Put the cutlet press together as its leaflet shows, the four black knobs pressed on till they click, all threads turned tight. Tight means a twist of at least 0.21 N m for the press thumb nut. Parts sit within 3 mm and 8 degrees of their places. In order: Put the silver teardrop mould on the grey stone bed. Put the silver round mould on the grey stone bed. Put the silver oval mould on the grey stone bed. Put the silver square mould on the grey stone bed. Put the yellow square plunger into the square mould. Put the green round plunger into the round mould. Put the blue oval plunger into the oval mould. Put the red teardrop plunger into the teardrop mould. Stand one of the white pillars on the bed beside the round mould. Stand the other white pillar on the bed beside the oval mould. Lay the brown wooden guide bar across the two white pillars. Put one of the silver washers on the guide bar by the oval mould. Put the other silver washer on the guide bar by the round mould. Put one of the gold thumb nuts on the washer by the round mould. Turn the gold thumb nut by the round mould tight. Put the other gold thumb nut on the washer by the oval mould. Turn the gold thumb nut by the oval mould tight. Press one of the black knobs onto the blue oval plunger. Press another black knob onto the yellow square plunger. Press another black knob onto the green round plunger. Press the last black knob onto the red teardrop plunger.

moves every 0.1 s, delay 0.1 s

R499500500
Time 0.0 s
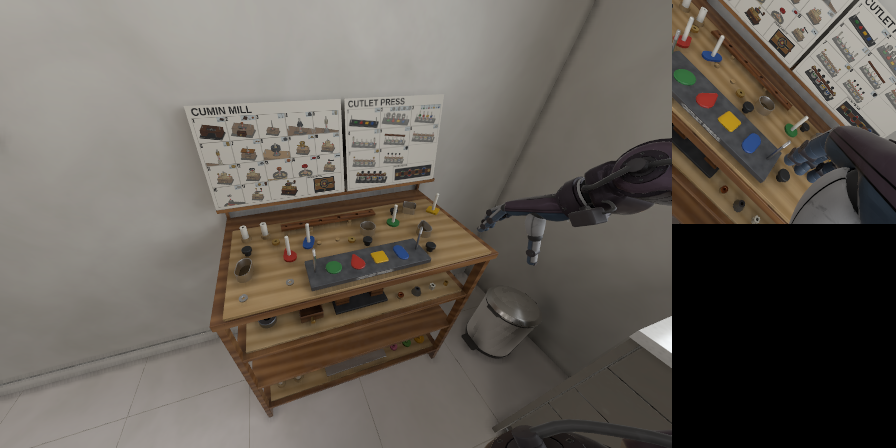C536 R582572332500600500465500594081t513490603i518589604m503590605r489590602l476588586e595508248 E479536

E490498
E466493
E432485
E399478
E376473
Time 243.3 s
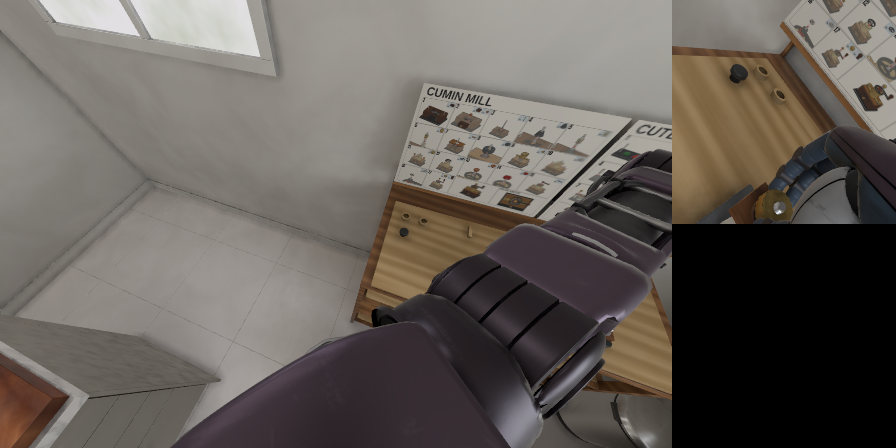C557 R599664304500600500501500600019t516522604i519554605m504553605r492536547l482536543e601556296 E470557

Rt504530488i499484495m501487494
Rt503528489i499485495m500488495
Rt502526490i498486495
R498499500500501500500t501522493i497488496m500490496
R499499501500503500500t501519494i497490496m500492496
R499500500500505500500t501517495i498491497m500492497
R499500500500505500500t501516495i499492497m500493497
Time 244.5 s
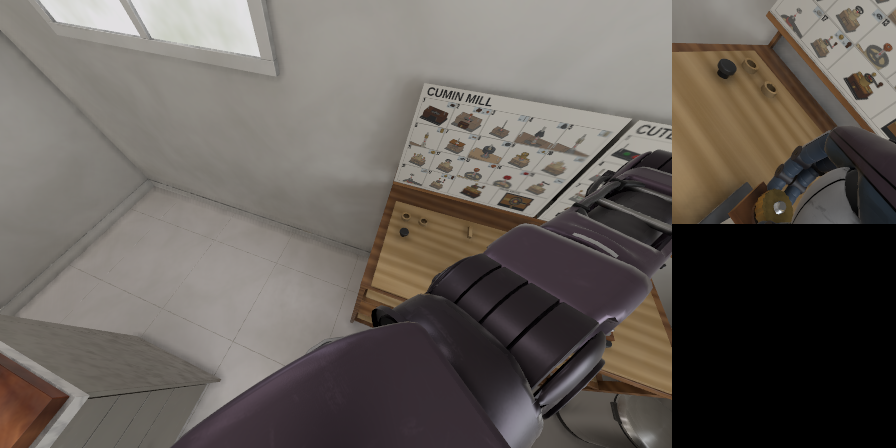C557 R599664303499600500511500599020t513522604i520554605m505554605r492536547l482536543e601556296 E470557

R500500501500501499500
Rt504529489i498485495m500486494
Rt504528489i498486495
Rt504526491i498488496m500488495
R501499500500502500500t504524491m500489495
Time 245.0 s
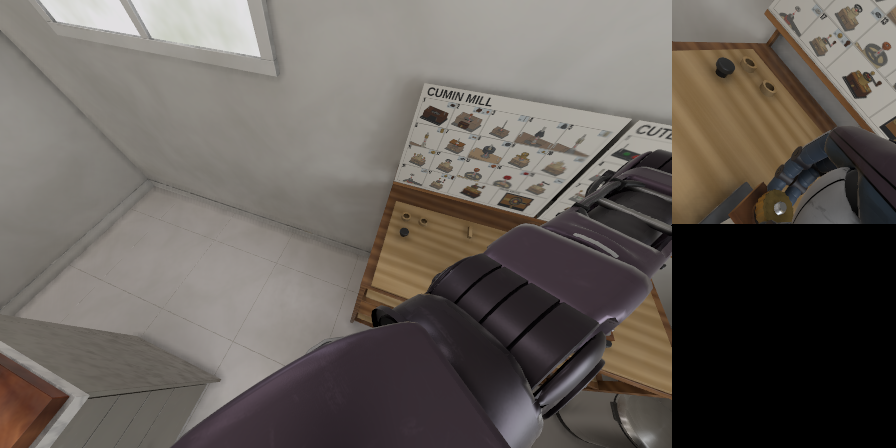C557 R600664304500600500512500599020t513522604i520554605m504554605r492536547l482536543e601556296 E470557

R501499500500504500500t503522493i498489497m500490496
R501500500500505500500t503521493i498490497
R501500500500505500500
R501500500500505500500
R501500500500505499500t504520494
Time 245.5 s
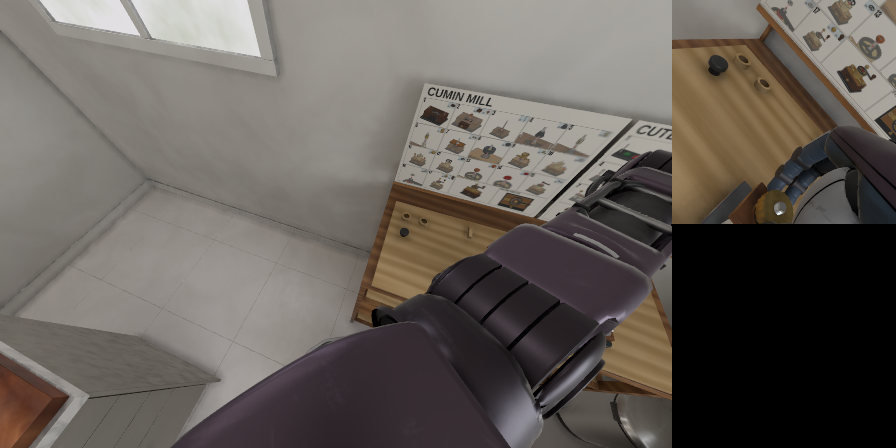C557 R600664304499600500518500598020t512521604i520554605m504554605r492536547l482536543e601557296 E470557

R501499500500504499500t504522493
Rt505523492i498489496
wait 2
Rt503512497i499495498m500494498
Rt500500501i500500501m500499500
Rt500498500i500502500m500502500
Rt500496500i500504500m500504500
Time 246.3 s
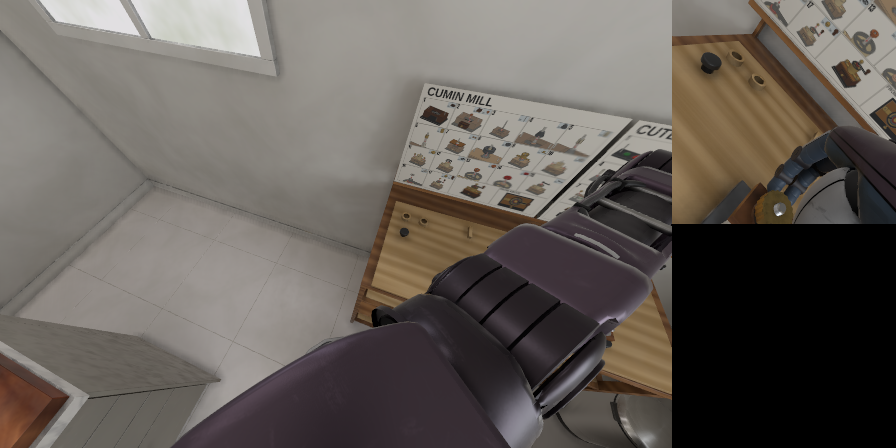C557 R600664304500600500522500598024t512519605i520555606m504555605r492536547l482536543e601556296 E470557

Rt500491499i500511499m500511500r500500501l500500501
Rt501492499i500512499r500499504l500498504
R498500500t501496500i500508500r500499503l500499503
Rt501500500i500502500m501502500r500498505l501498505
Rr500500503
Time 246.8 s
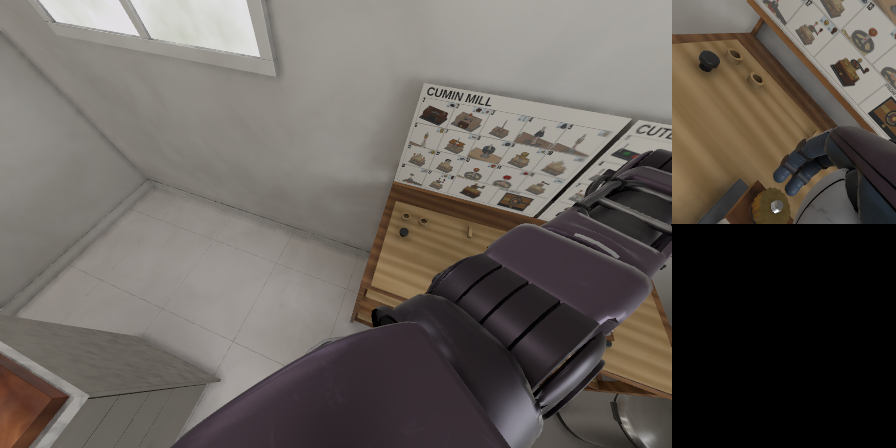C557 R600664304500600500522500598042t512512604i520567605m505565605r492535551l482534547e601556296 E470557

Rr500501503
R499494500r500500502
R499485500l500500501
R499477500
R498475500r500499501
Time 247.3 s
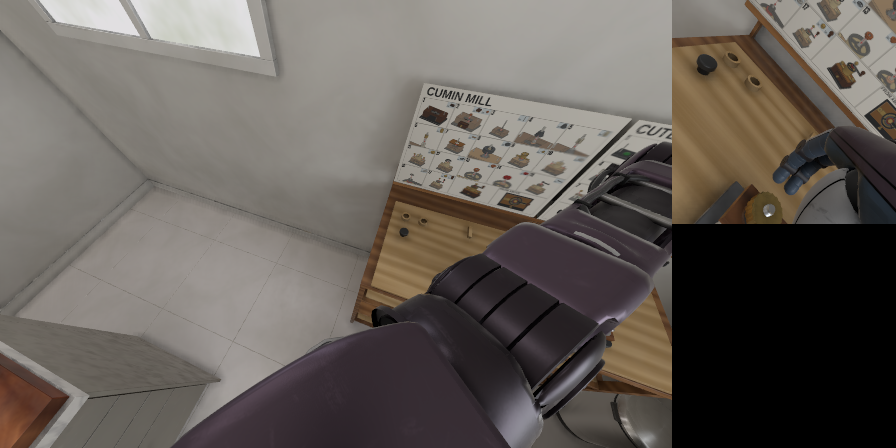C557 R600660303500600500522500598041t513512604i520566605m505565605r492534554l482533549e600554297 E470557

R498480500
R498489500r500500501
hold
hold
hold
hold
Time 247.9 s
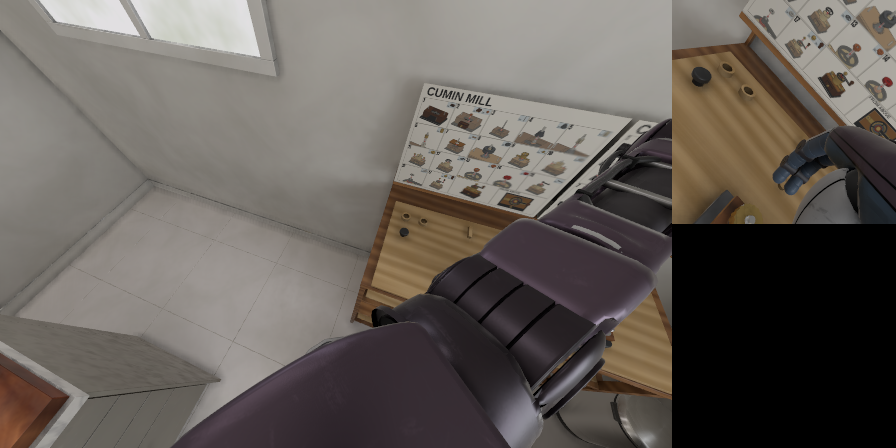C557 R600654304500600500522500598041t513512604i520566605m505565605r492534556l482533550e599547299 E470557

hold
B496496500
B488490500
B479483499
B471476499
B463469498
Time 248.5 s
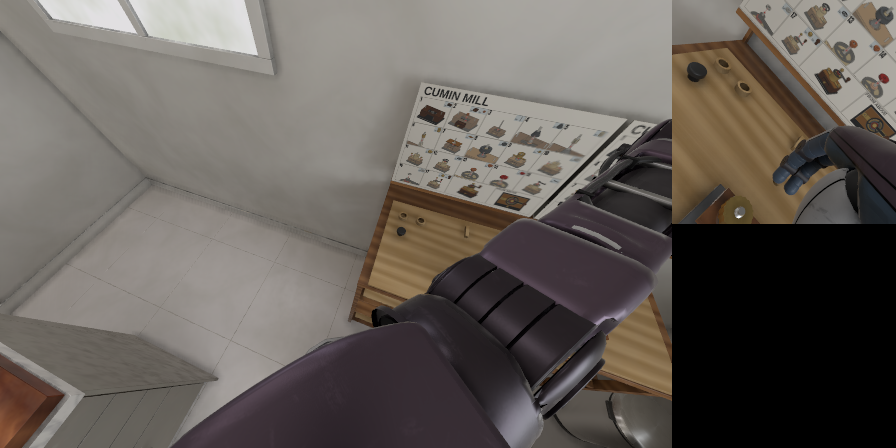C557 R601654303500600500522500598041t513512604i520566605m505565605r492534556l482533550e603547298 E470557

B457464498
B452460498
B449457498
B446455498
B446455498
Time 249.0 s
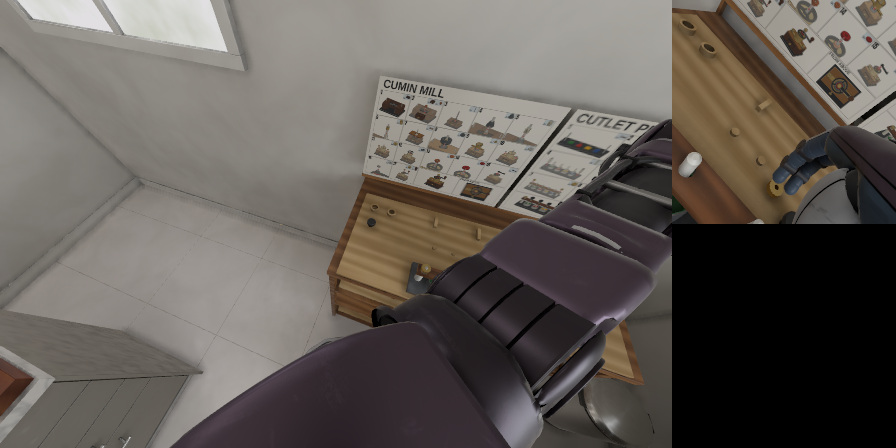C557 R600654304500600500522500598041t513512604i520566605m505565605r492534556l482533550e603547298 E470557

B448456498
B450458498
B454461498
B460466499
B467472499
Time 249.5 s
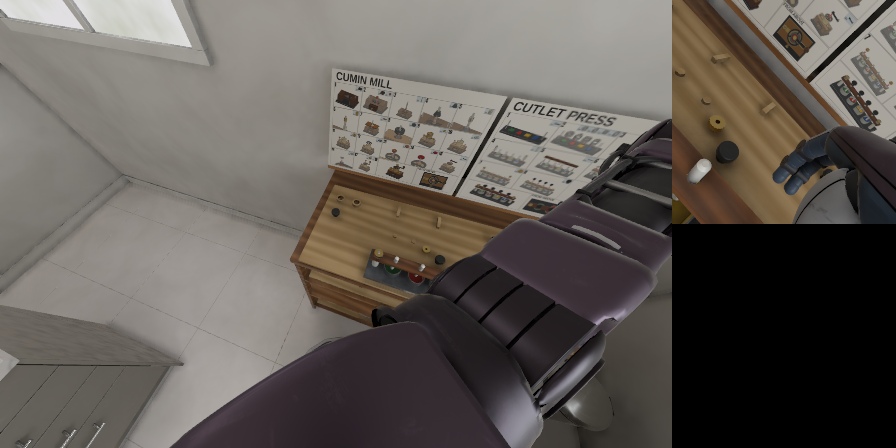C557 R599654304500600500522500598041t513512604i520566605m505565605r492534556l482533550e600547299 E470557

B474478499
B482485499
B491493500
hold
hold
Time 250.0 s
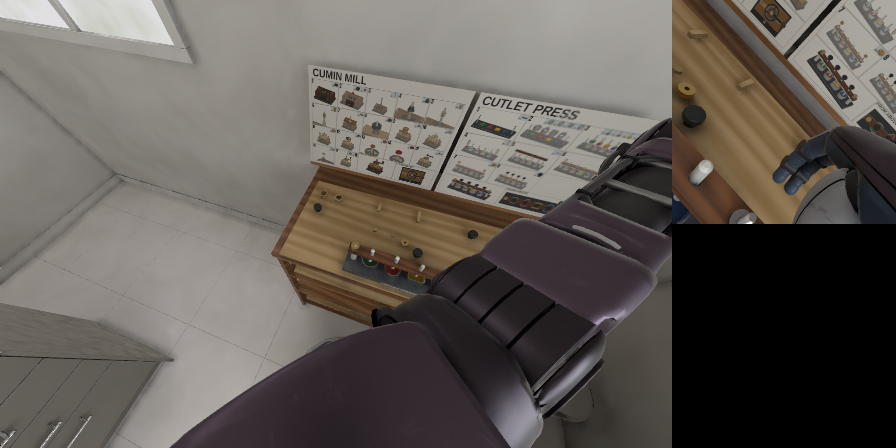C557 R599654304500600500522500598041t513512604i520566605m505565605r492534556l482533550e597547300 E470557

hold
hold
hold
hold
hold
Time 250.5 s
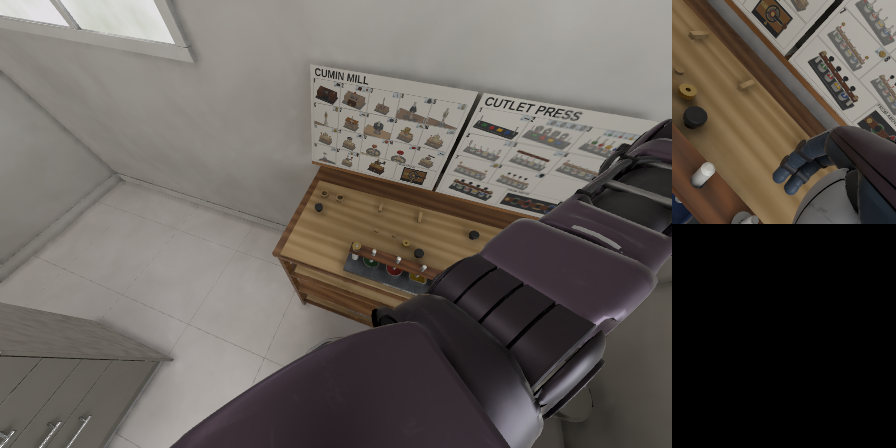C557 R600654304500600500522500598041t513512604i520566605m505565605r492534556l482533550e598547299 E470557

hold
R496492503500498500500i500501500m500501500
R494485506500494500500
R490487512500489500500
R486495517500484500500m500501500
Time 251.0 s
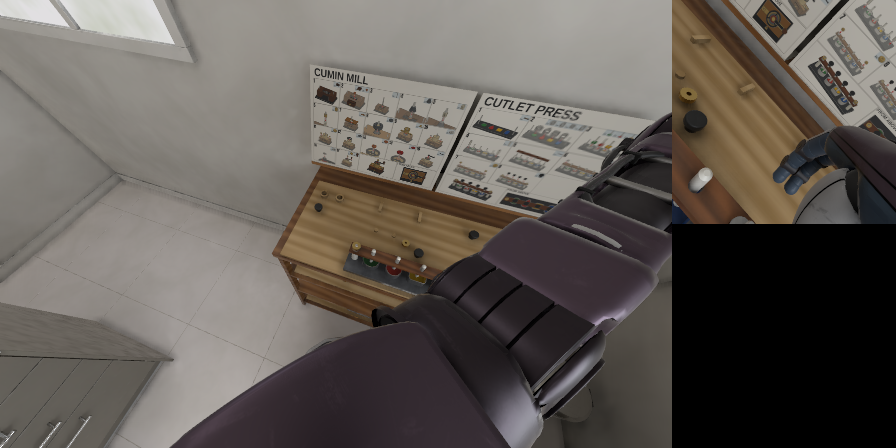C557 R599651305500600500519500598041t513512604i520566605m506566605r492534556l482533550e598545300 E470557

R484504521500481500500
R483509522500480500500
R483513522500480500500
R483514522500480500500
R482514521500480500500
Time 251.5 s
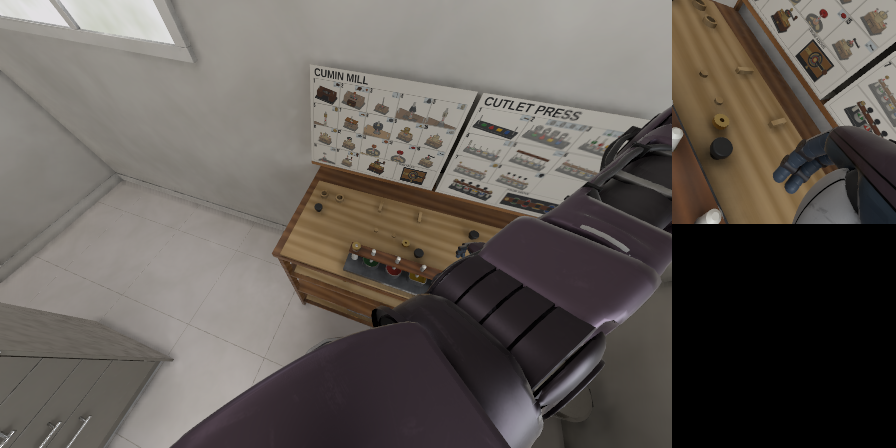C557 R592653314500600500488500599042t513512604i520567605m506567605r492534556l482533550e597544301 E470557

R482513521500480500500
R482513522500480500500
R483513522500480500500
R483513522500480500500
R482513522500480500500
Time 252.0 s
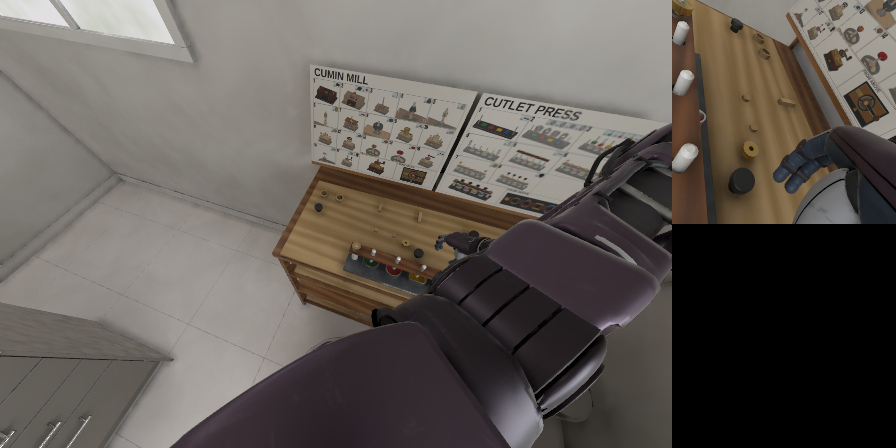C557 R583661326500600500452500588042t513512604i520567605m506567605r492534556l482533550e599552299 E470557

R482512521500480500500
R483512521501480500500
R484513521501480500500
R484513521501480500500
R484513520500481499500
